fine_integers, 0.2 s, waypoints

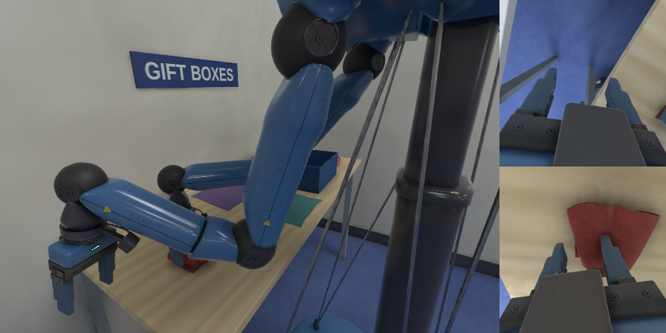R 403 268 43, 0 0 -100, 27 -96 0, 50. L 402 497 113, 14 14 -98, 28 -96 -10, 70. Base. Camera -75 598 471, 56 -77 -31, -82 -58 -4
40297,26793,4306,-31114,-4283,50,4975,40197,49689,11279,-29842,-4132,-2326,7042,0,0,0

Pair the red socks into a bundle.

40251,26998,4673,-31133,-4147,53,5883,40198,49681,11283,-29842,-4132,-2326,7042,-5,-12,-2
